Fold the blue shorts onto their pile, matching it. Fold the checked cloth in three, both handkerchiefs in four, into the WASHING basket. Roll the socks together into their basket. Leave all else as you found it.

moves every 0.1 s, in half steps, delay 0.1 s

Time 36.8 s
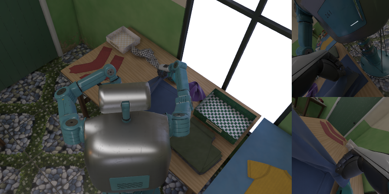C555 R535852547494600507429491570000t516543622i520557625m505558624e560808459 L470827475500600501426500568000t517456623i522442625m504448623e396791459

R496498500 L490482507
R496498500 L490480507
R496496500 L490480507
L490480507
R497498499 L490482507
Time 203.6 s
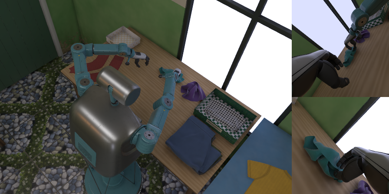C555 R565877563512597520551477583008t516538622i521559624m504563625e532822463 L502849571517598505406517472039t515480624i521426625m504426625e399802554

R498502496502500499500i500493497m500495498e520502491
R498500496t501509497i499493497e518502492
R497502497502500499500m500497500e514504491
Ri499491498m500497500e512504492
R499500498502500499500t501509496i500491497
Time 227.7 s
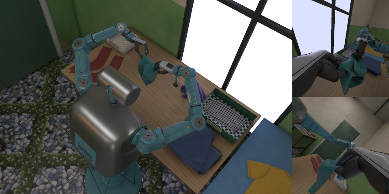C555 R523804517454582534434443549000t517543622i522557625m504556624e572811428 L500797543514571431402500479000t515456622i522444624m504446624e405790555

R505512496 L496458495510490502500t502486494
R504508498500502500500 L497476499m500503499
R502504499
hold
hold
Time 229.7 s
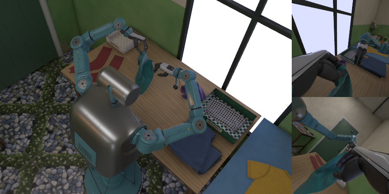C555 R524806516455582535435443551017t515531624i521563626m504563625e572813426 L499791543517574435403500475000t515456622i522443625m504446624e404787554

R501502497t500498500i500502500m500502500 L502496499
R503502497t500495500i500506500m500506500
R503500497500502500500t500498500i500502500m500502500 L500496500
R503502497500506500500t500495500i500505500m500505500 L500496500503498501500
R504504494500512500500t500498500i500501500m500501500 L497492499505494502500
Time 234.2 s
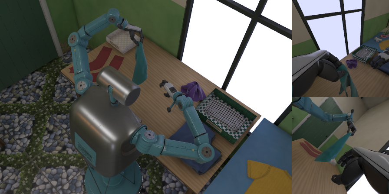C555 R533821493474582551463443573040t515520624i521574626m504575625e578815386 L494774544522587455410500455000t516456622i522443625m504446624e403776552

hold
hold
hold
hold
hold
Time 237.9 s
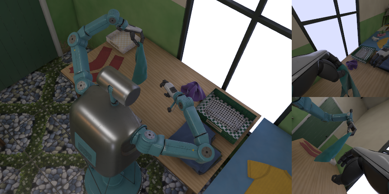C555 R534821493474582551463443573040t515520624i521574626m504574625e578815386 L495774543523590462407509465000t516456622i522443625m504446624e402776551

R506500499 L507506492520520491500
R506500499 L507506490519520489500
R504502500 L507504490519520489500
R504500500 L505504491519520489500
R506500499500502500500 L507506492519520489500
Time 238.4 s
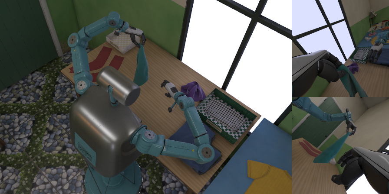C555 R535821493475582551464443574039t515520624i521574626m504574625e578815386 L497776541525593474404522486000t515456622i522443625m504446624e403779552

R504500500t500501500i500499500 L506506493520520491500
R504500500 L505506491520520491500
R504500500 L505506491519520489500
R504500500 L506506493519520489500
R504500500m500499500 L506506493520520491500
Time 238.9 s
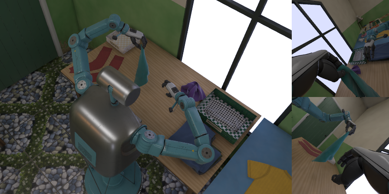C555 R537821493475582551464443574038t515520624i521573626m504574625e578815385 L499777540530594485405531506000t515456622i522443625m504446624e403780553

R507500501500502500500 L507504490520520491500
R507500501 L507506490519520489500
R504500500 L505506491517522490500
R504500500 L504506494519520489500e498506501
R504500500 L506506493520520491500
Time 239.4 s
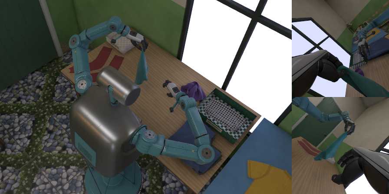C555 R538821494475582552465443574038t515520624i521573626m504573625e578815385 L500779538538593497413537533000t515456622i522443625m504446624e403783553

R504500500 L505506491520520491500
R506500499500502500500 L505506491519520489500
R507500501i500499500 L506506493519520489500
Rt500501500 L506506493518520492500
R503500501 L506506493516518492500
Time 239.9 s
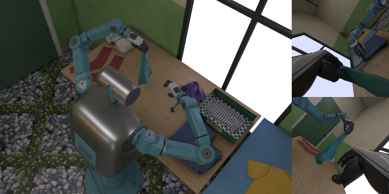C555 R540821494476582552466443574038t515520624i521573626m504573625e577815384 L502780536547588506424536554000t515456622i522443625m504446624e404785554

R504500500 L504506494513514494500
L503504497509510496500
L501502497505506497500
L500500500
hold
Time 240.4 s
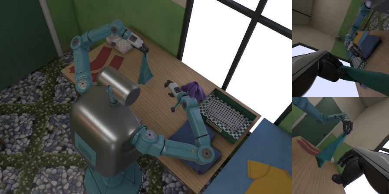C555 R540821494476582552466443574037t515521624i521572626m504573625e577815384 L503781535551585509432534565000t515456622i522443625m504446624e405786554

hold
hold
hold
hold
hold
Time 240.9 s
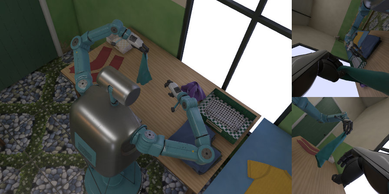C555 R540821494476582552466443574037t515521624i521572626m504573625e577815384 L503781535551585509432534565000t515456622i522443625m504446624e405786554

hold
hold
hold
hold
hold
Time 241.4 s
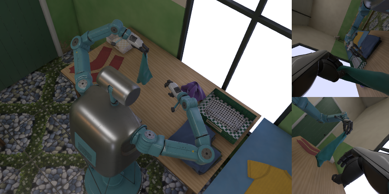C555 R540821494476582552466443574037t515521624i521572626m504573625e577815384 L503781535551585509432534565000t515456622i522443625m504446624e405786554

hold
hold
hold
hold
hold
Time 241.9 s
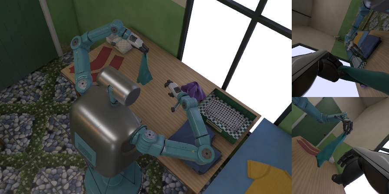C555 R540821494476582552466443574037t515521624i521572626m504573625e577815384 L503781535551585509432534565000t515456622i522443625m504446624e405786554

hold
hold
hold
hold
hold
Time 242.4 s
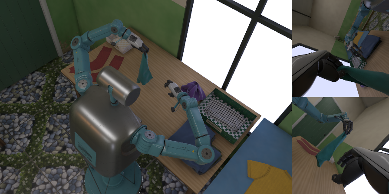C555 R540821494476582552466443574037t515521624i521572626m504573625e577815384 L503781535551585509432534565000t515456622i522443625m504446624e405786554

hold
R496500506495500503500 L497500497
R491500515490500507500 L494500496
R488500526487498510500 L491500495
R486498531484498512500 L488500492
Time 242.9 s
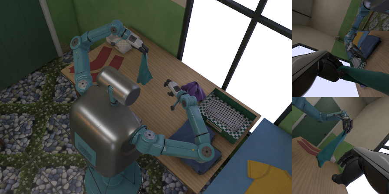C555 R538821497472584547468446578037t515521624i521572626m504573625e578814389 L502781535551585509432534565000t515456622i522443625m504446624e404787554

R484500536478498515500 L485500491
R483500539477498517500 L485500491
R481500540477496517500 L485500491e483494497
R481500540477496517500 L485500491
R480498538479498516500e495486560 L483500492
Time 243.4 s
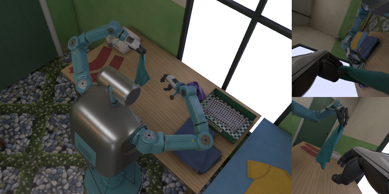C555 R533821506458586528472459587037t515521624i521572626m504573625e578813406 L498781532551585509432534565000t515456622i522443625m504446624e400786553

R481500540479498516500e491486557 L485500491
R481500540477498517500 L485500491
R481500540477498517500 L485500491
R481502540476498515500 L485500491
R481502540478498515500 L485500491
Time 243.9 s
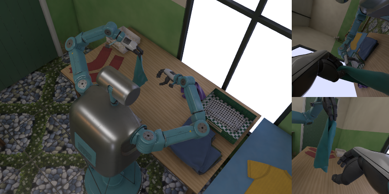C555 R527821516444583508475474593037t515521624i521572626m504573625e574810423 L494781530551585509432534565000t515456622i522443625m504446624e396787552

R481502540479498516500 L484500490
R483502539477498517500 L484500490
R483502539477498517500 L485500491
R481502540479498516500 L485500491
R479502536481498515500 L485500491
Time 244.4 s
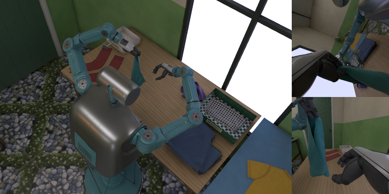C555 R522821525432573490476490597037t515521624i521572626m504573625e566809438 L490781528551585509432534565000t515456622i522443625m504446624e392787551

R482502533482498513500 L486500493
R488502527484498509500 L489500494
R491502519488498508500 L493500494
R494500511
hold
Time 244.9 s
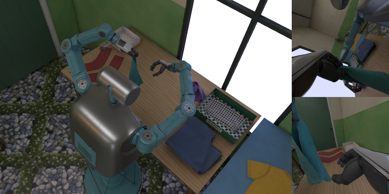C555 R518822531426564480474500597037t515521624i521572626m504573625e559807448 L487781526551585509432534565000t515456622i522443625m504446624e390788550

R500500500 L500498500
hold
L500500500
hold
hold
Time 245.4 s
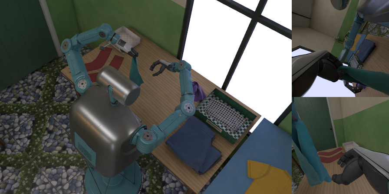C555 R518822531426565480474500597037t515521624i521572626m504573625e559808448 L487781526551585509432534565000t515456622i522443625m504446624e390788550

hold
hold
hold
hold
hold
